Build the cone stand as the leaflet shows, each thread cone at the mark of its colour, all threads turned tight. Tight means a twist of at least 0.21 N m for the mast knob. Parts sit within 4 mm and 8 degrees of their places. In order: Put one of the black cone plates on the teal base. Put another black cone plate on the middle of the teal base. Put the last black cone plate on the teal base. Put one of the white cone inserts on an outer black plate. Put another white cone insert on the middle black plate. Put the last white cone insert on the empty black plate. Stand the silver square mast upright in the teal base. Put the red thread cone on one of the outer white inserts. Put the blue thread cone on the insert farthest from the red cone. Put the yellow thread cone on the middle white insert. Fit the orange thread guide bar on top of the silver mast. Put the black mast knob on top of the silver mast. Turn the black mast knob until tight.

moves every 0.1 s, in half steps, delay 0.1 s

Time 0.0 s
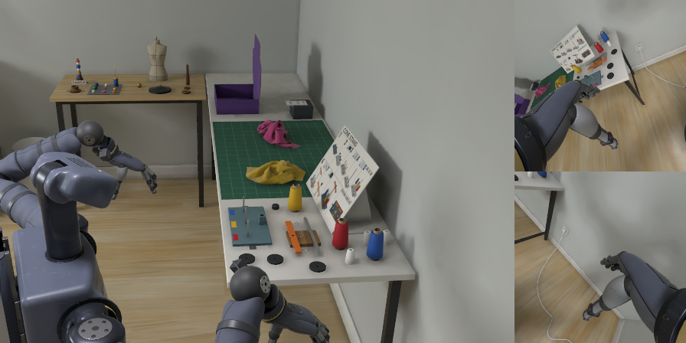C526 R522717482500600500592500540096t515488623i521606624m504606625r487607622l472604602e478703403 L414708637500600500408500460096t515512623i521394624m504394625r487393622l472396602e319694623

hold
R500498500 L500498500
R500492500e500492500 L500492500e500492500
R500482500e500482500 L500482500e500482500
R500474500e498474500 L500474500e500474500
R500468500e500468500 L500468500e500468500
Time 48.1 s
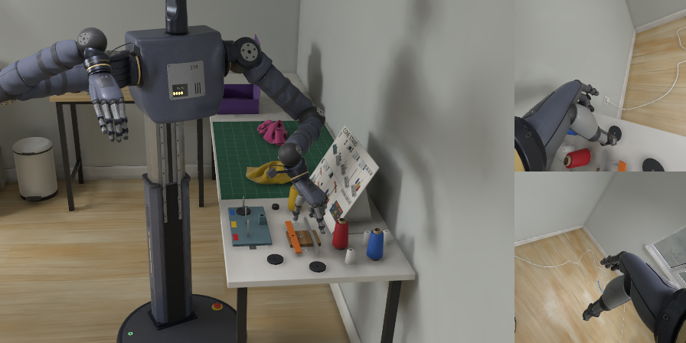C526 R414643599500600500547500412096t515488623i521606624m504606625r487607622l472604602e331630636 L545737645500600498429501571068t515509624i515396624m506457575r490459566l479461559e553687741

hold
hold
hold
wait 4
L492510508500504500500t500490502i500505501
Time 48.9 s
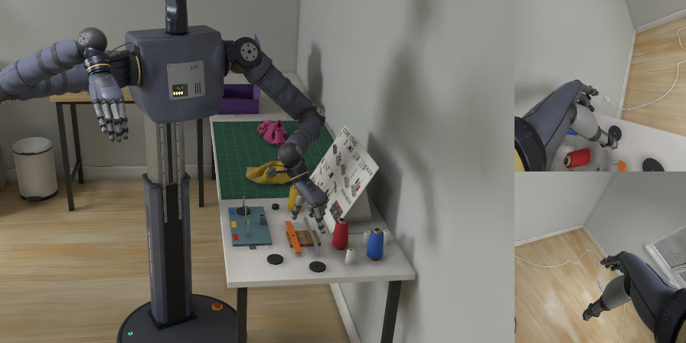C526 R414643599500600500547500412096t515488623i521606624m504606625r487607622l472604602e331630636 L545737645500600498429501571070t515512623i515397625m506457575r490459566l479461559e553687741

L483524518500510500500t500484501i500512501
L471542534500514500500t500485498
L459558547500518500500t500489493i500506498
L453568554500520500500i500507489
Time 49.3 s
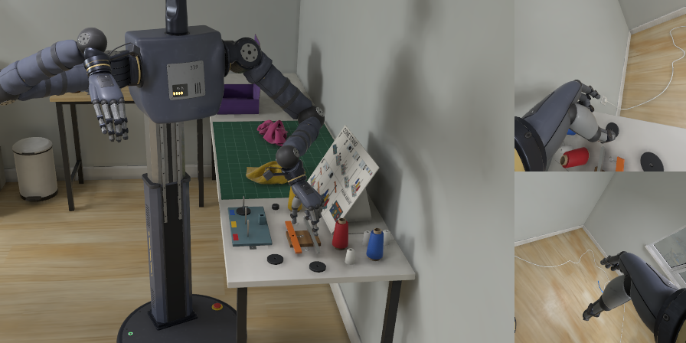C526 R414643599500600500547500412096t515488623i521606624m504606625r487607622l472604602e331630636 L541742649500600499434501575049t515497624i515409626m506457575r490459566l479461559e552688745

L451572555500520500500t500497495i500504494
L449574555500520500500t500498495i500503492
L449574555502520500500t500496497i500501501m500500499e485508533
L454572552502520500500t500492497i500507500m500500497r500500498l500500499e487506526
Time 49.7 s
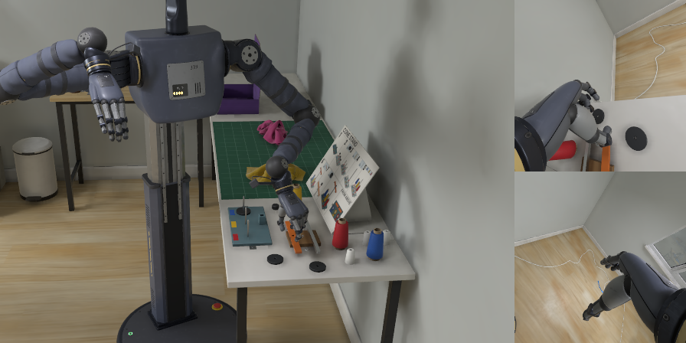C526 R414643599500600500547500412096t515488623i521606624m504606625r487607622l472604602e331630636 L530758661500600499447501585040t515491616i515416618m506457575r490459566l479461559e549690755

L462568544500520500500t499500499i499500497m500500499r500501500l500500501e484510521
L476558529500514500500t500503500m500500501r500500501l500500501e484512513
L489542512500508500500t500504500i500497498e489510501
L495522503500504500500
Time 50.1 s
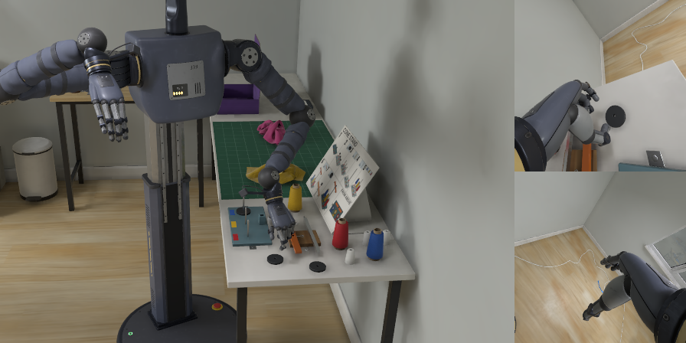C526 R414643599500600500547500412096t515488623i521606624m504606625r487607622l472604602e331630636 L522772671500600500459500591036t515488614i515418615m506457573r490460566l479461560e546692760

hold
hold
hold
hold
hold
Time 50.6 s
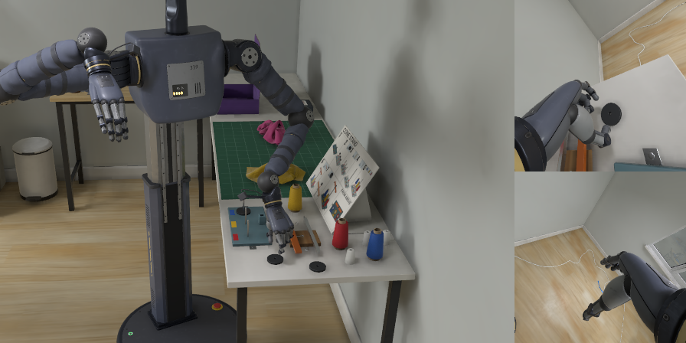C526 R414643599500600500547500412096t515488623i521606624m504606625r487607622l472604602e331630636 L521775671500600500460500592038t515490614i515417615m506457574r490459566l479461560e545693760

L500514498
L501530496
L501540496
L501542496
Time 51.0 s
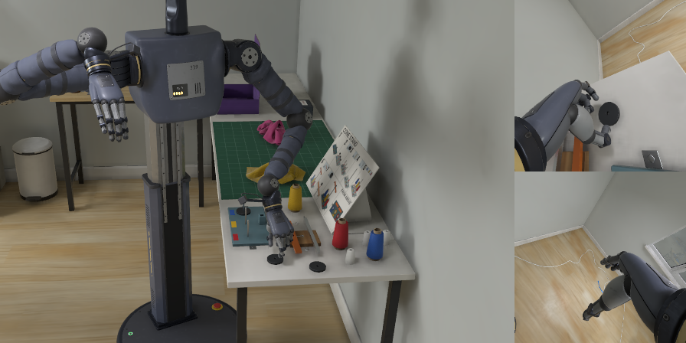C526 R414643599500600500547500412096t515488623i521606624m504606625r487607622l472604602e331630636 L522780671500600500460500592038t515490614i515417615m506457574r490459566l479461560e544694759

L500536500
L500526500
hold
L498504501
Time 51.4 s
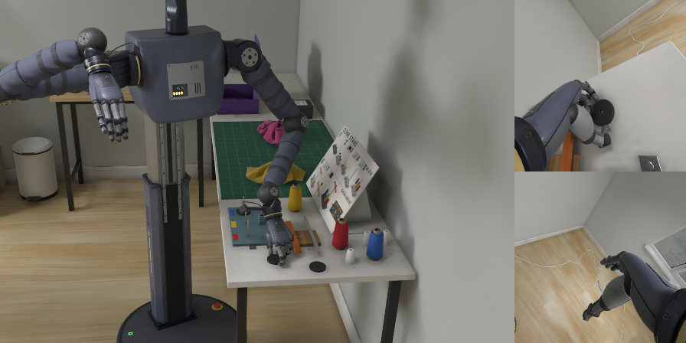C526 R414643599500600500547500412096t515488623i521606624m504606625r487607622l472604602e331630636 L522786670500600500460500592038t515490614i515418615m506457574r490459566l479461560e540697757

Li500499500
hold
Lt501497496i501503494
Lt501495494i501504493
L500500500t501495494i501505494
Lt500500501i499500500
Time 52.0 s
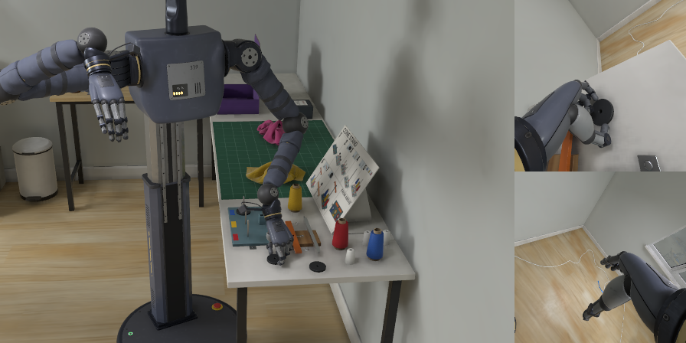C526 R414643599500600500547500412096t515488623i521606624m504606625r487607622l472604602e331630636 L522787670500600500460500592033t516487610i516420609m506457574r490459566l479461560e540698757

Lt500497503i500504501m500500499r500500499l500500499
Lt500495499i501506498m500500497r500500497l500500498
Lt500495498i501505498l500500497
Lm500500497r500500498
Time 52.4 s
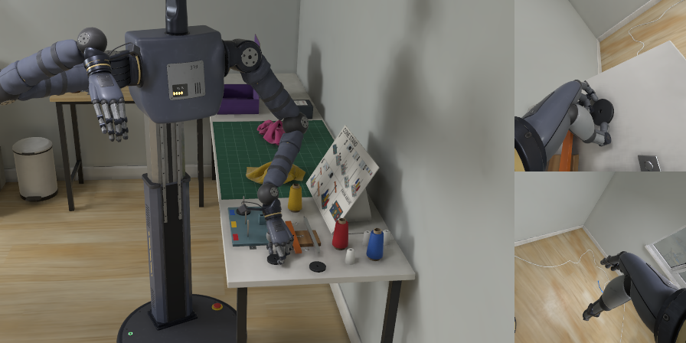C526 R414643599500600500547500412096t515488623i521606624m504606625r487607622l472604602e331630636 L522786670500600500460500592031t516485610i516422609m506456573r490459565l479461559e540697757

Lr500500498l500499498
Lt500494498i501506498m500500498
Lt500493498
L500498500i501507498m500500499r499499499l501500499
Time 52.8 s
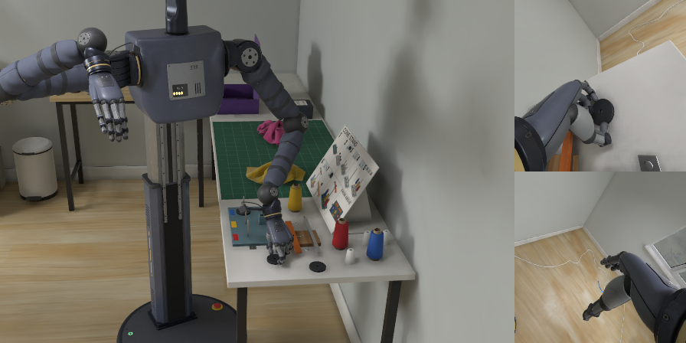C526 R414643599500600500547500412096t515488623i521606624m504606625r487607622l472604602e331630636 L522786670500600500460500592031t516485609i516422608m506456570r490460562l478460556e540697757

L500484500t501492499m500500499r499499498
L500466502t501491498i501508497m500500498l500500499
L496446509500504500500
L491432520502510500500t500489498i501510497r500500499l500500499e541462519
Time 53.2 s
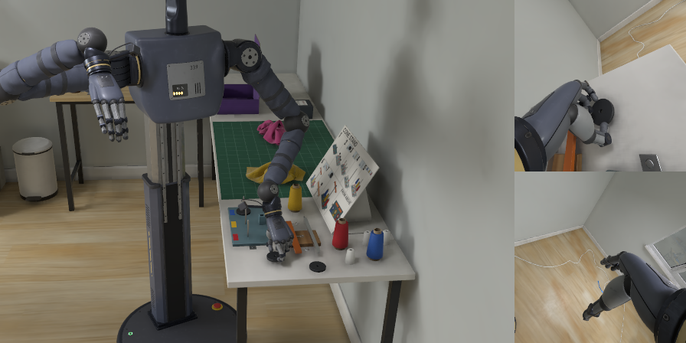C526 R414643599500600500547500412096t515488623i521606624m504606625r487607622l472604602e331630636 L521783670500600500460500592031t516485609i516422608m506456568r490459561l479460555e542696758

L477440548505522503500
L466456576507534506500t500488497i501511497m500499499r500499499l501499499
L460466591504536507500
L459470595501532511500t501486496i502512496m500500498r500499499l500499499
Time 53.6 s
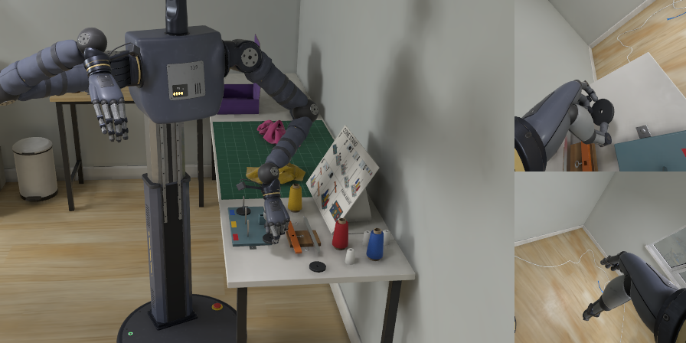C526 R414643599500600500547500412096t515488623i521606624m504606625r487607622l472604602e331630636 L517770681498600503476497597031t516485609i516422608m506456567r490459560l478460554e551686765

L460468593498528514500
L458468590497526514500t500485497i502514496m500500499r500500498l500500499
L458472592494526507500
L457478594494526500500t500484496i502515495m500499499l500500499e506448541
